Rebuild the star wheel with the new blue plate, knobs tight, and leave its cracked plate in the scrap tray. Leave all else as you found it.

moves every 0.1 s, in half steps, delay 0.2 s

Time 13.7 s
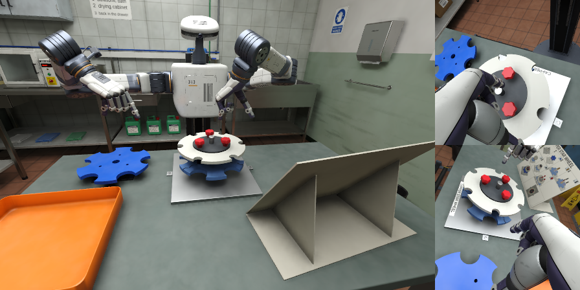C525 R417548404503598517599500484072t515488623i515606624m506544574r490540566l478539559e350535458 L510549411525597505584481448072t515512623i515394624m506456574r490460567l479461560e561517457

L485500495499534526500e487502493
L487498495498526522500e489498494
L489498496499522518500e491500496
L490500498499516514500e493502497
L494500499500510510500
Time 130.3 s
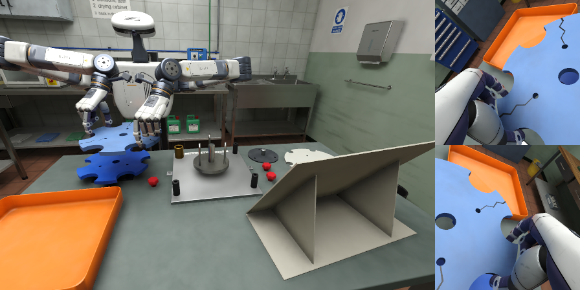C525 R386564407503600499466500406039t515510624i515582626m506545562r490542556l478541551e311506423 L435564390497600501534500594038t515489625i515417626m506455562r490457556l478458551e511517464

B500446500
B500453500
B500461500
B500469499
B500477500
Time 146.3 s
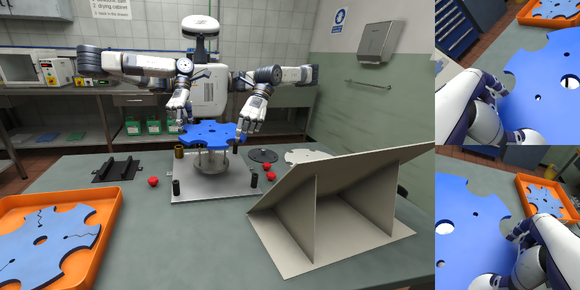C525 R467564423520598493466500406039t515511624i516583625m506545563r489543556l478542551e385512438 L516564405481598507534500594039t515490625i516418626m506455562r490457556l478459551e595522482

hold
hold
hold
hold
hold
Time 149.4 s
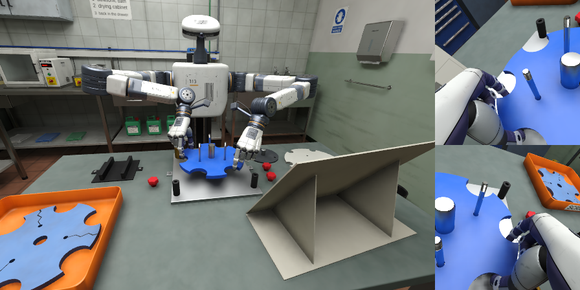C525 R467592422519598493466500406039t515511624i516583625m506545563r489543556l478542551e387527433 L516592404480598507534500594039t515490625i516418626m506455562r490457556l478459551e595534479

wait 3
R498498502
hold
hold
R498500500
hold
hold
Rt501514499i501486499 Lt500487499i500514499
R498498500t500505500i500495500 L502498500t500496500i500505500
R498496500t500499500i500501500 Lt500501500i500499500
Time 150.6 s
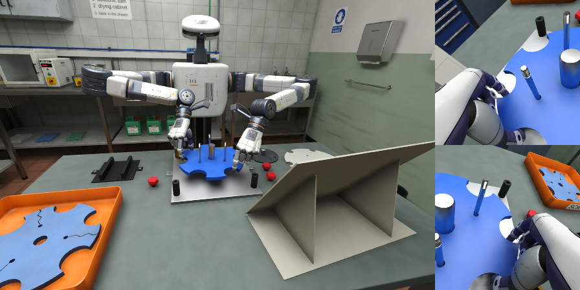C525 R467593422520598493466500406039t515510625i515583625m506545563r489543556l478542551e387528433 L516593405480598507534500594039t516490625i516417626m506455562r490457556l478459551e595534479

R500492502t500497500i500503500 L502494500t500503500i500497500
R500478502t500497500i500503500 L500478500t499503500i500497500
R500462502500496500500i500502500 L500458502500502500500t500502500
R498448500501472504500m500500501r500500501l500499501e468464521 L499438508500516500500t500501500m500501502r500501501l500501501
R496444501501444506500m500499505r500498504l500498503e436462537 L500428520500530502500m500501505r500503503l501502503
R492446509500418510500m500498507r500499503l501498505e412472551 L500438555502550502500t499500500i499499500m500500506r500502506l500502505
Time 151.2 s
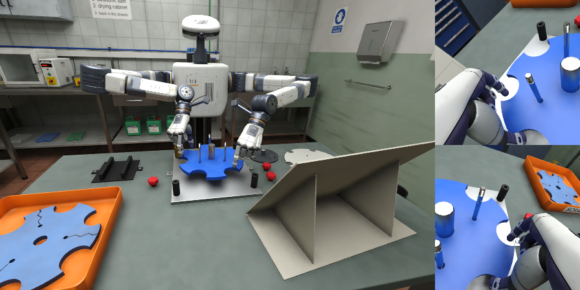C525 R466586422519598495473500404045t515507625i515587625m506545563r489543556l478542551e384524435 L516585405481598508537500593044t516493625i516414626m506455563r490458556l478459551e596531480

R487456518500402512500m500498508r500498506l501497504e400490561 L502460592504564503500m500500506r500501504
R481468527498394512500m500500506l501499504e402502568 L500480612504572503500m500500506r500500503l500500502
R476480532494394511500r500500504l501500504e411512567 L501494616504572503500m500501505r500499504l501500502
R474490534492400509500m500500502r500500502e428516560 L502500604504566503500r500500504
R472496533493404507500m500500501r500500502 L502502592504558503500r500500502l500500502
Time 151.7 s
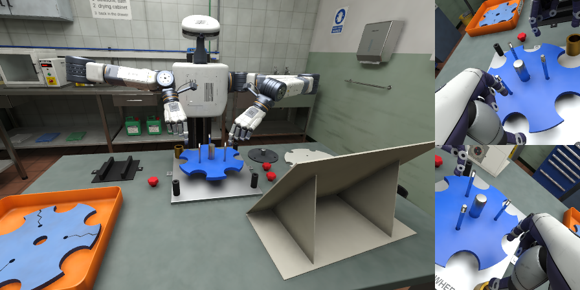C525 R462576428508600505552500414044t515506625i515587625m506544573r490540563l479539558e362521450 L517576427486597518579500562044t515494625i515413626m506456573r490460563l478461556e602532489

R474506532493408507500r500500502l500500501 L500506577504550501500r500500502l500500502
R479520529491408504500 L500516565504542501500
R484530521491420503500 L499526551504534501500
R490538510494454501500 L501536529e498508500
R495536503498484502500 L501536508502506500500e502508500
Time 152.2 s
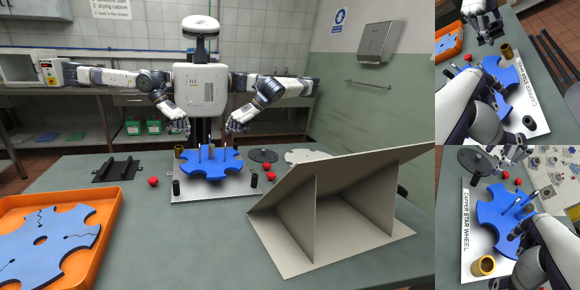C525 R456579435500600501597500476044t515506625i515587625m506544574r490541566l478539560e352527458 L517578446494597524597500525044t515494625i515413626m506457574r490460566l479461559e604537493

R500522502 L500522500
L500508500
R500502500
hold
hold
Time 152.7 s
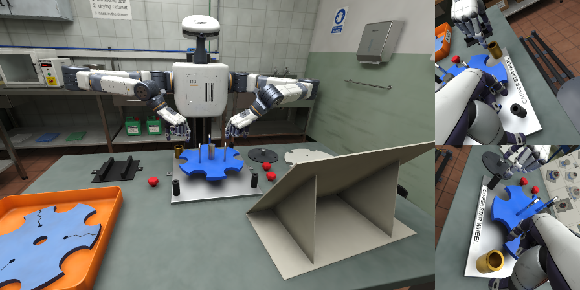C525 R456584436500600500599500483044t515506625i515587625m506544574r490541566l478539560e352529458 L518583447494597525598500522044t515494625i515413626m506457574r490460566l479461559e604538493

hold
L473500501
L449500503
L440500505
L453500504
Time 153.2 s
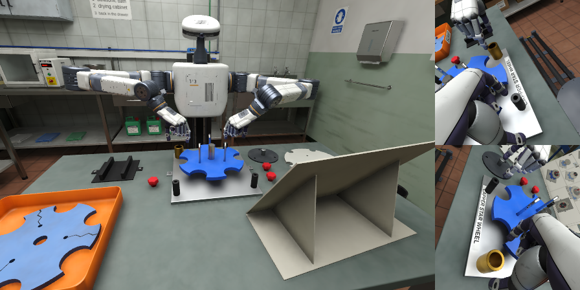C525 R456584436500600500599500483044t515506625i515587625m506544574r490541566l478539560e352529458 L513583448494597525598500522044t515494625i515413626m506457574r490460566l479461559e602538490

L475500504
L491500503500500500500
hold
hold
hold
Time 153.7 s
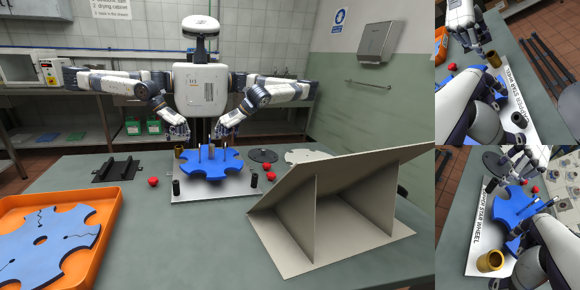C525 R456584436500600500599500483044t515506625i515587625m506544574r490541566l478539560e352529458 L506583448494597525598500522044t515494625i515413626m506457574r490460566l479461559e600538486

hold
R500520498t500504500i500495500 L500522500t500496500i500504500
R502542498 L500542500t500490500i500510500e496512497
R502550498t500504500i500496500 L500550500t500490500i500510500
R500540498t500503500i500498500 L500540498t500490500i500509500
R500524500t500503500i501495500 L500524500t500497499i500504499
R500510502i500499500 L500508500t500499500i500503500
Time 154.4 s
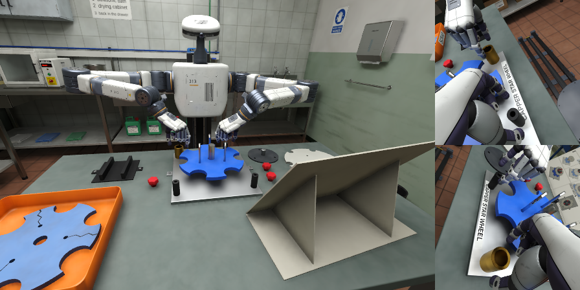C525 R456591435500600500599500483038t515510625i515582625m506544574r490541566l478539560e353532457 L506591448494597526598500522030t515484625i515422626m506457574r490460566l479461559e600541485

Rt500505500i500494500r500500499l501500499 Lt500499500i500504500
Rt499500500i500502500r500499500l501500500 Lt501492499i501510499m500500498r500500498l500500499
Rt500499500i500503500 Lt500497499i500504499m500500501r499500500l501500500
Rt500504500i500495500r500500501 Lt500496500i500505500m500500501l500500501
Ri500495500 Lt499498501r500500501
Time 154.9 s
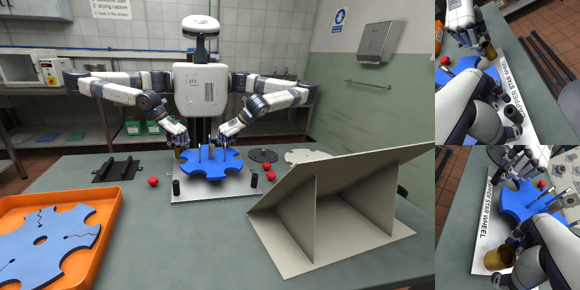C525 R456593436500600500599500483033t515514625i515579626m506544574r490540566l479539559e353532456 L506593448494597525598500522018t516477624i516432625m506457573r490459565l478461559e600541485

Rt500505500i500495500
Rt500505500i500494500 Lt500496500i500504500
Lt500494500i500505500
Rt500504500i500494500 Li500505500
Rt500505500i500500499 Lt500495500i500505500
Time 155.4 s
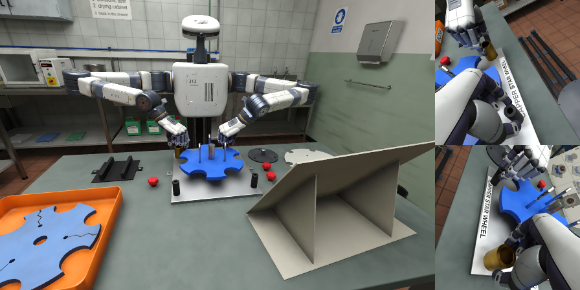C525 R456593436500600500599500483023t515520625i515572626m506544574r490540566l479539560e353532457 L506593448494597525598500522012t515474625i516436625m506457574r490460566l478461560e600541486

Rt500501499i500497499 Lt500496499i500504499
Rt500506498i500491498m500500499r500500499l500500499 Lt501490497i501510496m500500498r500500498l501500498
Rt501513497i502484497m500500497r500500497l500500497 Lt502484495i503516494m500500497r500500497
Rt501518496i502482495m500500497 Lt502483494i503516494m500500497r500500497l501499497
R500498500m500500497r500500497l501500497 Lt502483494i503516494m500500497r500500497
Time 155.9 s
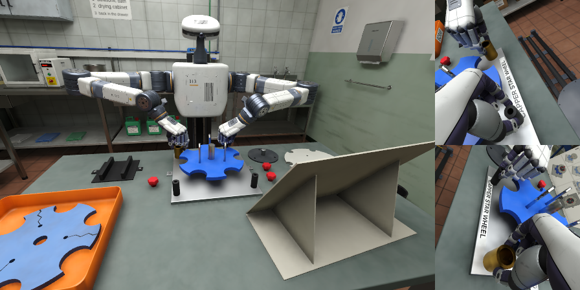C525 R456593436500600500599500483020t515522624i515569625m506544573r490540566l479539559e353532457 L506593448494597525598500522007t515470624i515439625m506456573r490460565l479461559e600541486

R500488500i502484496m500500497r500500497e502488500 L500494500i502517494m500500497r500500497l501500497
R500470500m500500497r500500497l501501498 L500482500t502484495m500500497r500500497l500500498
R502446500m500500497r500500497l500500498 L500468500m500500497r500500497l500500498
R500424500500502500500 L500458502m500500497r500500497l500500498
R504406499500510500500i502483495m500500497r500501497l500500498 L500450502
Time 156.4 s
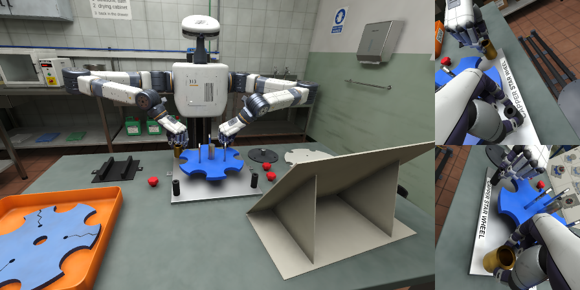C525 R456590435500600500599500483019t515522624i515569625m506544568r490540561l479540555e353530457 L506590448494597525598500522007t515469624i515439625m506456568r490460560l479460555e600540486

R509392494500524500500e506452503 L500442500m500500497r500499498l500499498e498470502
R527390485500534500500m500500497r500501498l500501498e520440489 L502434498
R546394472500542500500e546430472 L507424497
R568418459502544500500e571430454 L511424496m500499498r499499499l500499499
R589444447500544500500m500501499r500501499l500501499e593432444 L518426493
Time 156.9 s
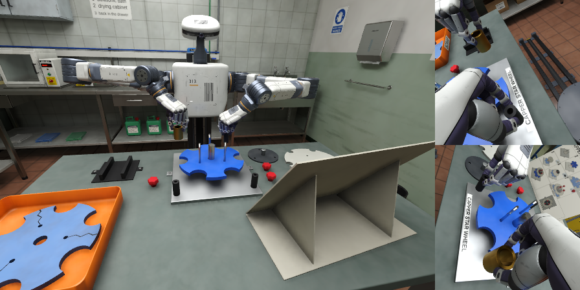C525 R459565433500600500594500466019t515522624i515568625m506544564r490541557l478540552e357518456 L507576448494597525598500522007t515469624i515440625m506456564r490459557l478459552e600533486

R598472440500542500500e606442442 L526434490
R600488441500540500500e609450447 L534442490r500499499
R591498445500536500500r499501499 L539456489
R580504451498532500500 L541470487
R557518464498526500500 L541480485
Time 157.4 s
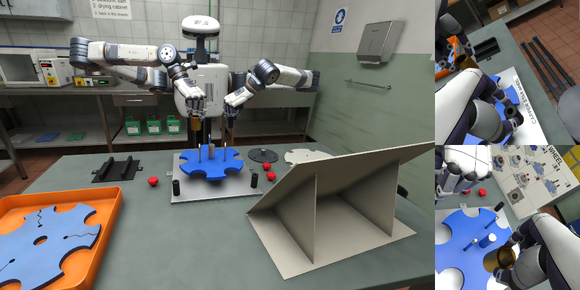C525 R482555420499600501576501435020t515522624i515568625m506545563r490542556l478541551e383504442 L513559446494597525598500522007t515469624i515439625m507455563r490458556l478458551e601528488

R530538479 L539488487
R507548493500506500500 L532494490
R498544498 L528496491
R498528500498500498500e501508496 L519496493
R500514502
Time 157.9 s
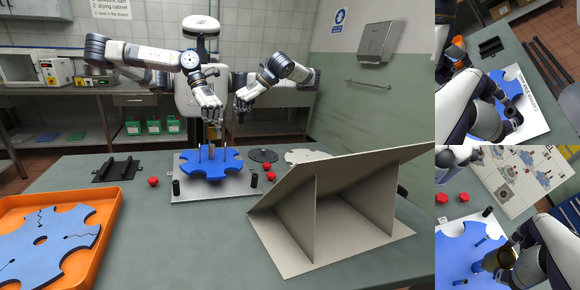C525 R492562413499600501565501424020t515522624i515568625m506545563r490542556l478541551e393505437 L522555443494597525598500522007t515469624i515439625m507455563r490457556l478458551e603528491

hold
hold
hold
L500500500
hold
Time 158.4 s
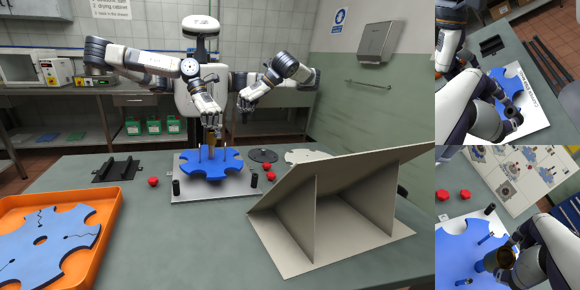C525 R492565414500600500565500424020t515522624i515568625m506545563r490542556l478541551e393505437 L524555442494597525598500522007t515469624i515439625m507455563r490457556l478458551e603528492

hold
R502500500498500500500
R502504498496500499500
R500510500
R500514500
R500516500
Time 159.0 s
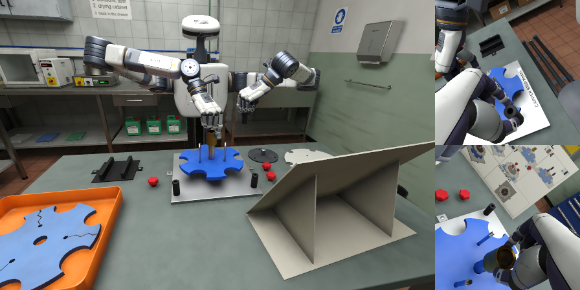C525 R492566413500600498565498424020t515522624i515568625m506545563r490542556l478541551e393506437 L524555442494597525598500522007t515469624i515439625m507455563r490457556l478458551e603528492

R500522502
R500532502
R500540500
R500546500
R500544500e507516493
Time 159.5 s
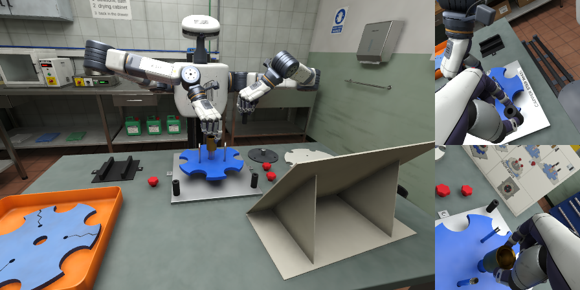C525 R492574413500600498565498424020t515522624i515568625m506545563r490542556l478541551e393510435 L524555442494597525598500522007t515469624i515439625m507455563r490457556l478458551e603528492

R500534500
R500520500
R500508502
hold
hold
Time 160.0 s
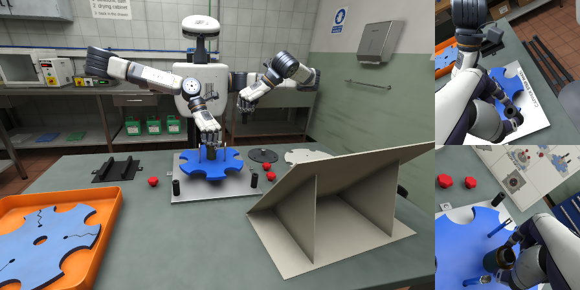C525 R492581413500600498565498424020t515522624i515568625m506545563r490542556l478541551e394513434 L524555442494597525598500522007t515469624i515439625m507455563r490457556l478458551e603529492

hold
Rt500509498i502491498
Rt499500500i500499500
R500496500t500498500i500502500
R500492500t500496500i499504500
R500478500t501493500i500509500m500499503r500499502l500499501
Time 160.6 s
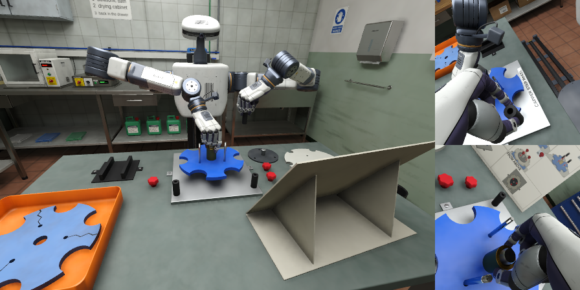C525 R492581413501600498565498424022t515520624i515570626m506545563r490542556l478541551e394513434 L524555442494597525598500522007t515469624i515439625m507455563r490457556l478458551e603529492

R500458500m500499507r501497503l501497503
R496434497500502500500t500498500m500498507r500499506l501498505
R492420488505504497500i501501500m500500506r500499504
R471424458510508492500m500500505r500500503e460482521
R446442425513512484500r500500502l500501503e444506520 L496500499
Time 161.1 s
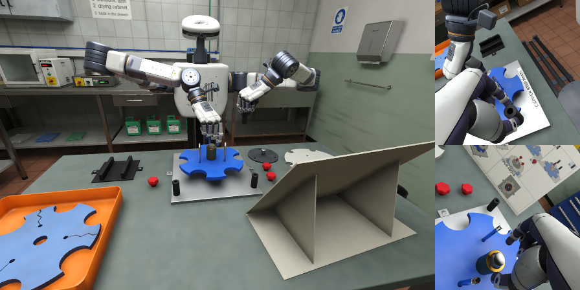C525 R491569413501600499564498423031t515515624i515579626m506543570r490540561l479539556e392508436 L524555442494597525598500522007t515469624i515439625m507455563r490457556l478458551e603529492

R429470400514516480500r500500502e436528517 L481500491
R423492389516516480500r500500502l500500502e441542512 L463500481
R421508388514516480500r500500502e454546508 L442500473
R424520393514516480500r500500502l501500501 L429500467e461484444
R435542411511516482500l501500501 L417500463e449482434
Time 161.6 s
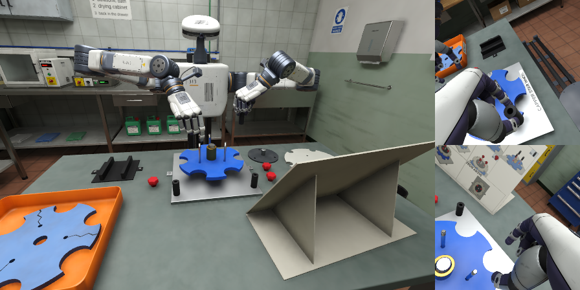C525 R475561389517598510554499416031t515515624i515579626m506543574r490540564l478539559e378514440 L518555439494597526598500522007t515469624i515439625m507455563r490457556l478458551e600528486

R450562430509514483500 L412500460e443482433
R469574458507512485500 L413500462
R484574479506510487500 L423500466
R495564493 L436504472
R498552500 L449508479
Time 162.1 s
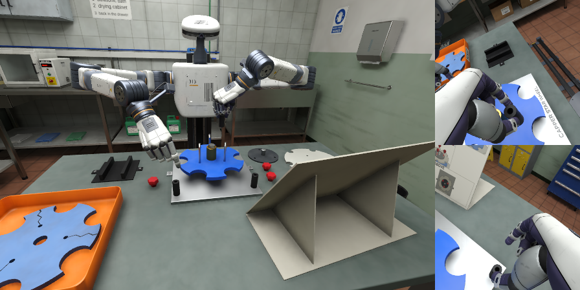C525 R465576374532593516544500410031t515515624i515579626m506543574r490540566l479539560e373527440 L497555430495596526598500522007t515469624i515439625m507455563r490457556l478458551e586524470

R502530500 L468518486
L485526493
R502500500 L496520497
hold
hold
